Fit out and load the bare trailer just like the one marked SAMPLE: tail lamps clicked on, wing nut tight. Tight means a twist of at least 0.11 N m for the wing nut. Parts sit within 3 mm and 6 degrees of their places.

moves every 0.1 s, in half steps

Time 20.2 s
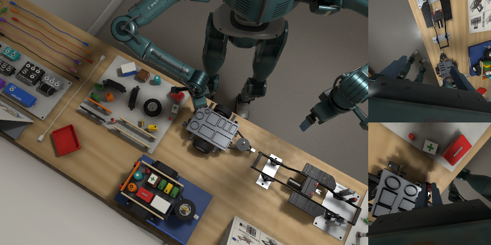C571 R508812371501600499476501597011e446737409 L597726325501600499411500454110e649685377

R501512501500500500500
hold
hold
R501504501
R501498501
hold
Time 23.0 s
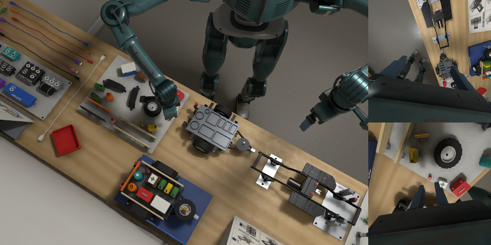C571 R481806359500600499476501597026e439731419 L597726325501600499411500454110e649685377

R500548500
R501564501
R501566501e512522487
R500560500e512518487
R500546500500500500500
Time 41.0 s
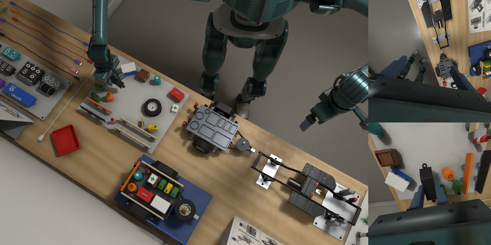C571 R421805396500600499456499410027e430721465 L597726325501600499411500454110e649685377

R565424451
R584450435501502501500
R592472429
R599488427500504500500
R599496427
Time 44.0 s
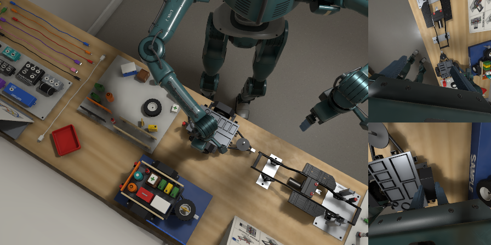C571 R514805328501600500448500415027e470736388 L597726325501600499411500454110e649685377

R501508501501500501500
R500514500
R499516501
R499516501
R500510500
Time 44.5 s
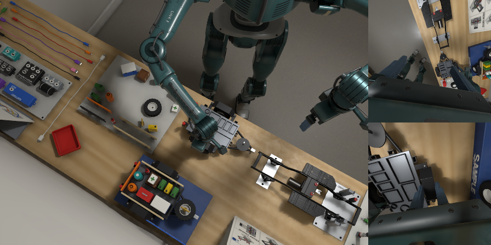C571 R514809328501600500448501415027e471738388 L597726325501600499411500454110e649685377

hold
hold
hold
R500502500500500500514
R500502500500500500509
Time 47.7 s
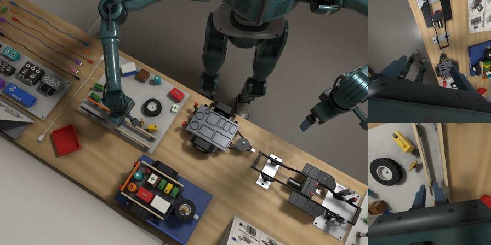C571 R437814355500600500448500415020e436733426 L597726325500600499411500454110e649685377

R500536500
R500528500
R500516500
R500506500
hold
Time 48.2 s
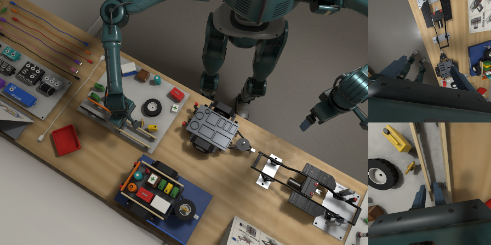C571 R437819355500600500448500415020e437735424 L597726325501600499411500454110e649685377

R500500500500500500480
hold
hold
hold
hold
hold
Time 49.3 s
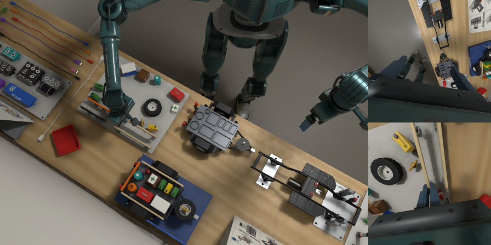C571 R437810355500600500448500415005e436732427 L597726325501600499411500454110e649685377

R540400506e489460512
R573414511
R600442516
R617468518
R623484518
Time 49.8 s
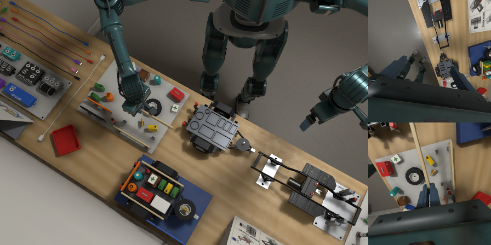C571 R457791358500600499448500414005e434726429 L597726325501600499411500454110e649685376

R624496519
R627500519e518502455
R627500519
R624500519
R624502519
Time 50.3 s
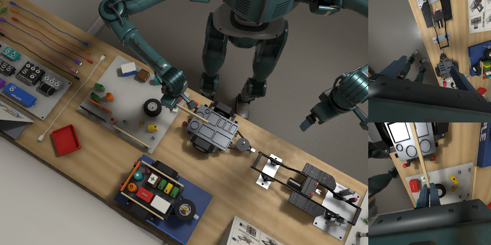C571 R491790363500600500448500415005e439727417 L597726325501600499411500454110e649685377

R623506518
R620512518
R610520517
R582530513e545516452
R547532507
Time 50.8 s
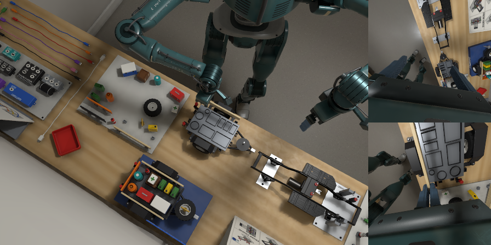C571 R520795368500600500448500414005e452732400 L597726325501600499411500454110e649685377

R520522504
R504508501
hold
hold
R500500500
R500504500
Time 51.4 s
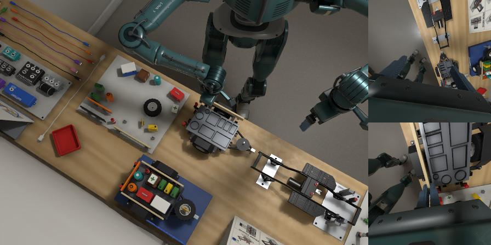C571 R522798368501600500448501415005e454734399 L597726325501600499411500454110e649685377

R500522500
R499540501
R499542501497500500500
R499532499
R500524500
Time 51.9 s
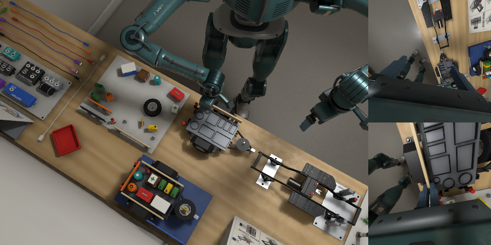C571 R522806368501600499448500415005e455737400 L597726325501600499411500454110e649685377

R500518500
R500516500
R500514500
R501508499
hold
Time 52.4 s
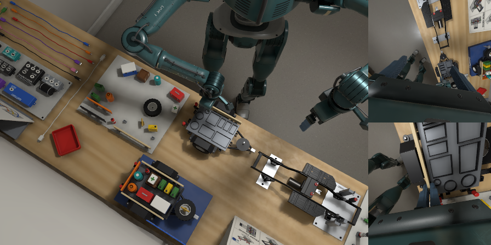C571 R522809368500600499448500415005e455739400 L597726325501600499411500454110e649685377

hold
R500500500501500499515
R500500500501500499509
hold
hold
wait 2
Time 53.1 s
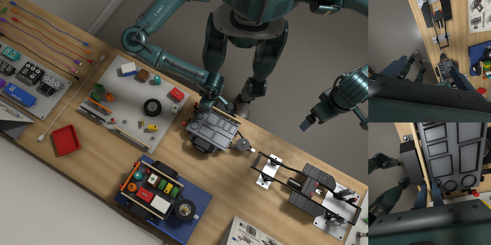C571 R522809368501600500448501415014e455739400 L597726325501600499411500454110e649685377

R499478499
R491454498500500500506
R458444490
R424452481
R393468473
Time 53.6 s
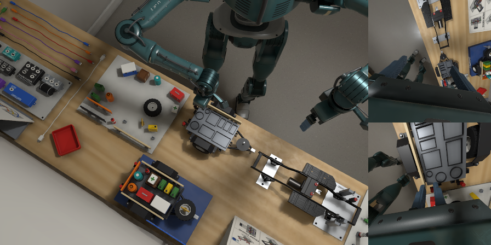C571 R514799366501600500448500415020e449734404 L597726325500600499411500454110e649685377

R378482469e449470561
R372494470
R372498467
R372500467
R373500468
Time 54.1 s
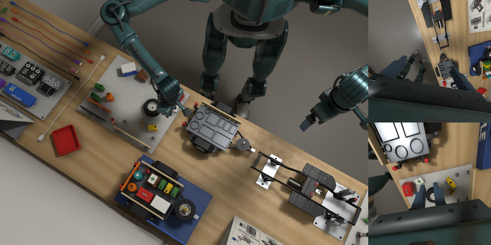C571 R480797357501600500448501415020e439729419 L597726325500600499411500454110e649685377

R370502468
R370502468
R372506467e499496501
R375514467e505498486
R383534469500498503500
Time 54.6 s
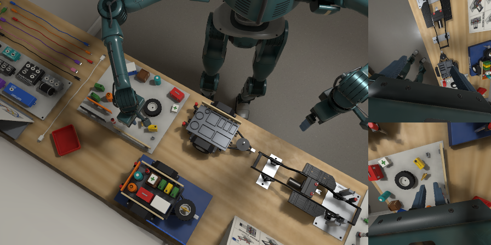C571 R446798349502600500448501415020e437728422 L597726325500600499411500454110e649685377

R401554474
R435562483
R471556490
R493534496
hold
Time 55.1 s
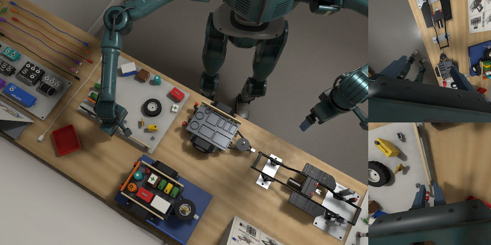C571 R431811345501600500449501414020e441734416 L597726325501600499411500454110e649685377

hold
hold
R500518500
R500536500
R500540500
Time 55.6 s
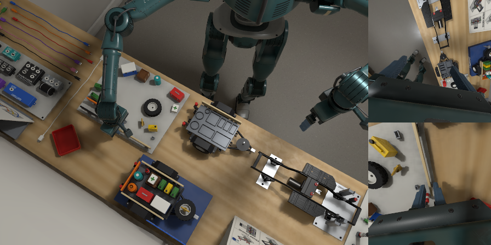C571 R431815345500600500449500414020e442736415 L597726325501600499411500454110e649685377

R500530500
R500516500
hold
hold
R500500500500500500480
hold
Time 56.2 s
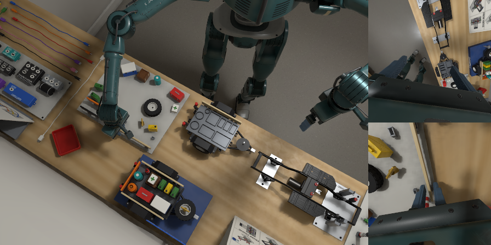C571 R431819345500600500449500414019e443738415 L597726325501600499411500454110e649685377

hold
hold
hold
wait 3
R500488500
R500474500
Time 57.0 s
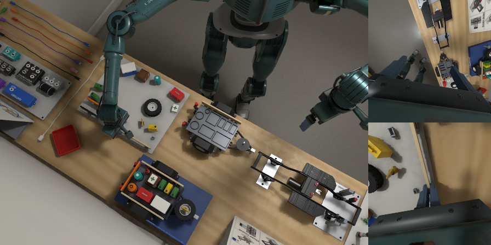C571 R431818345500600500449500414005e443738415 L597726325501600499411500454110e649685377

R500452500
R504432501
R520410499e484456512
R544402496
R576416492
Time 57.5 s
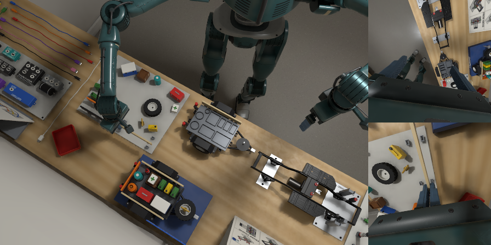C571 R435799345500600500449500414005e439729418 L597726325501600499411500454110e649685376

R603440492
R620468491501502499500
R626486491
R628496488e522496463
R627500489
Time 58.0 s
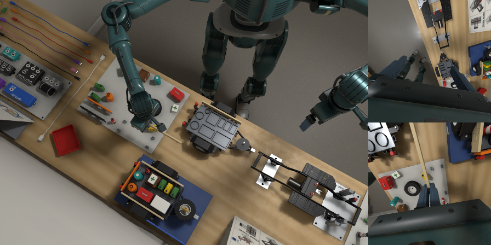C571 R466791343500600500448500415005e442727413 L597726325501600499411500454110e649685376

R627502489
R626504491
R621512490
R613520490e550508446
R582530492e539508462
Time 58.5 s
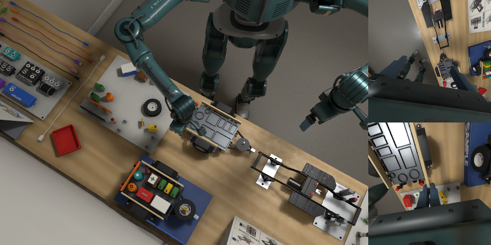C571 R498793340501600501448501415005e453729399 L597726325501600499411500454110e649685377

R546530496e526516480
R521522500e511514494
R506508500
hold
hold
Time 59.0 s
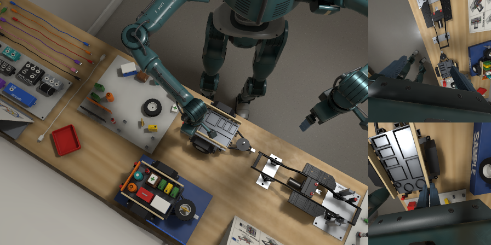C571 R505798339501600501448501415005e457731396 L597726325501600499411500454110e649685377

hold
hold
hold
R497500500
hold
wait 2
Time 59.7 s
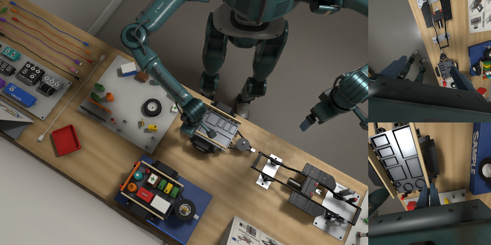C571 R504798339501600501448501415005e457731396 L597726325501600499411500454110e649685377

R501522501499500501500
R501542501
R501544501
R500532500
R500522500
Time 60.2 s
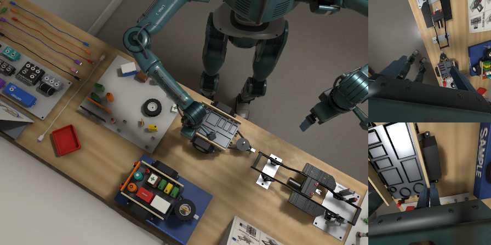C571 R504806340500600500448500415005e458735396 L597726325501600499411500454110e649685377

R500518500
R500518500
R501516501
hold
R501502501
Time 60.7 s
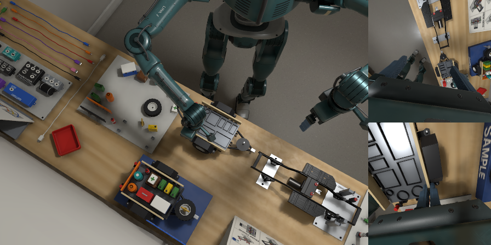C571 R504810340500600500448500415005e458737396 L597726325501600499411500454110e649685377

hold
hold
R500502500500500500514
R500502500500500500509
R500500500
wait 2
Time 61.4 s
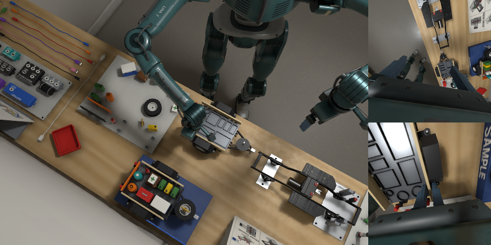C571 R504810340500600500448500415014e458737396 L597726325501600499411500454110e649685377

hold
R499476501
R490454502500500500505
R461446508
R426452517e451468540
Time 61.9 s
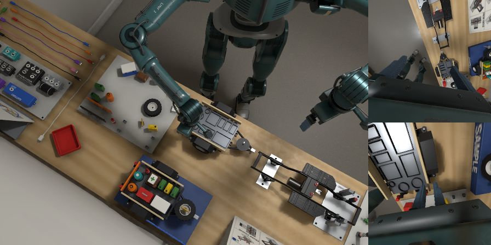C571 R499801341500600499448500415019e455734398 L597726325500600499411500454110e649685377

R397466523e441472558
R380480527e442480566
R373492529501500499500
R373498529
R373500529
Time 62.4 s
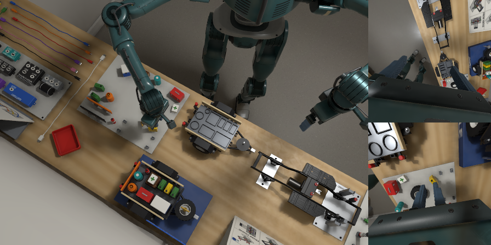C571 R467797348501600499448500415019e441729415 L597726325500600499411500454110e649685377

R372500531
R373502529
R373502529e480488547
R373500529
R373500529
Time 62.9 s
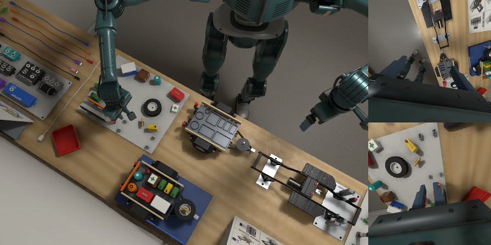C571 R433797356501600499448500415019e434727429 L597726325500600499411500454110e649685377

R374506531
R373514529
R384532526500500500500
R401550522
R434556514
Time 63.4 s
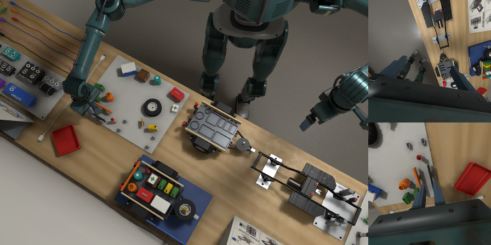C571 R403805363501600500448500415019e434730429 L597726325500600499411500454110e649685377

R468552506
R492532501
hold
hold
hold
hold
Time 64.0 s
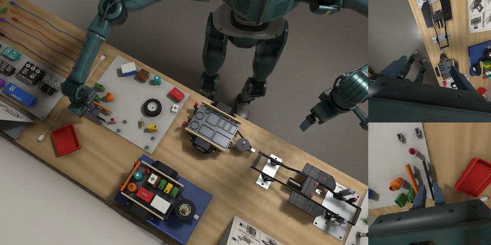C571 R401810363501600499448500415019e436733426 L597726325501600499411500454110e649685377

hold
R501500499
hold
R501502499
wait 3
R500520500
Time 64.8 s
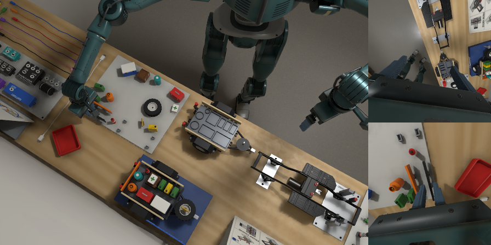C571 R401811363501600499448500415019e436734426 L597726325501600499411500454110e649685377

R499538501501500501500
R499542501
R500534500e509510484
R501520499
hold
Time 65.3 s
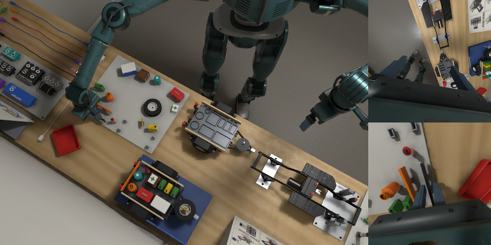C571 R401819363500600500448500415019e438737422 L597726325501600499411500454110e649685377

hold
R499498501500500500481
hold
R500500500
hold
hold
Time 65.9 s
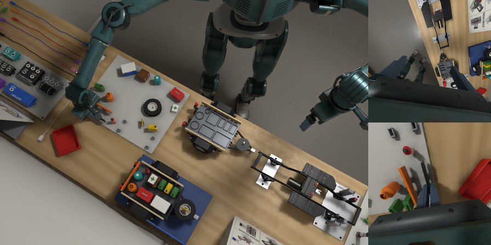C571 R401819364500600500448500415005e438737423 L597726325500600499411500454110e649685377

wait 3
R500488500
R500474500
R500450500
R503428500
R521406494500506500500
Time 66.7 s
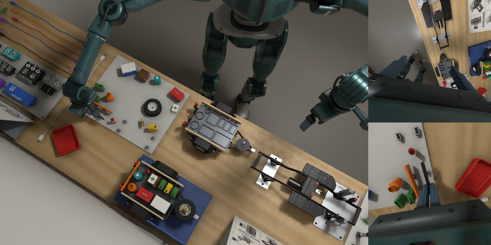C571 R401809363500600500448500415005e436732426 L597726325501600499411500454110e649685377

R546398490500512500500
R581418484501524499500
R609446479501536499500
R623474475500542500500e497484503
R629490475500542500500
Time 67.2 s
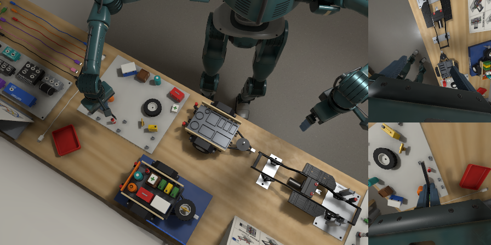C571 R423791359499600500429499430005e433725432 L597726325501600499411500454110e649685377

R630498473501542499500
R631500472501544499500
R630500473501544499500
R630500473500544500500
R627502474500544500500e526502443
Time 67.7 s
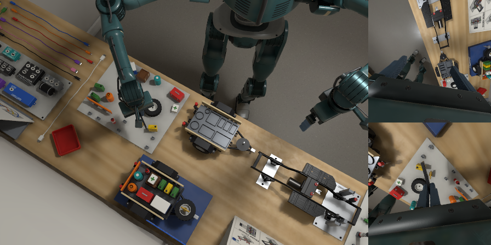C571 R458790352500600501407500463005e437726423 L597726325501600499411500454110e649685377

R627502474499544499500
R627500474499544499500
R629500475500544500500
R630500473500544500500e556504424
R627500474499542499500
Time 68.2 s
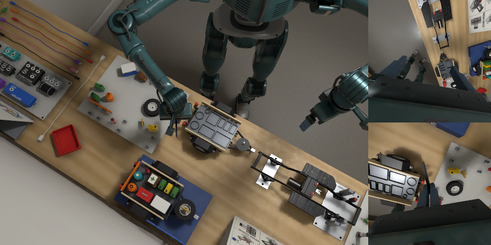C571 R492791345500600501400500502005e448728405 L597726325501600499411500454110e649685377

R626498472499542499500
R627500474499544499500
R629502472500544500500
R627504474500542500500e594506439
R624510474499536499500e597506447
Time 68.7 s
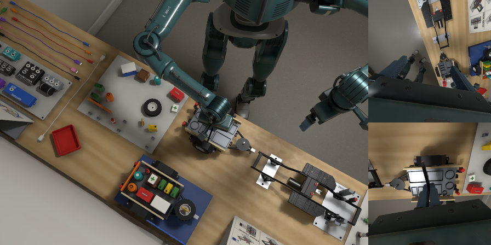C571 R526791338501600501408500540005e470730387 L597726325501600499411500454110e649685377

R615518476499528499500e595512459
R584530483499516499500e573518474
R550534488
R521522494499502499500
R504508498
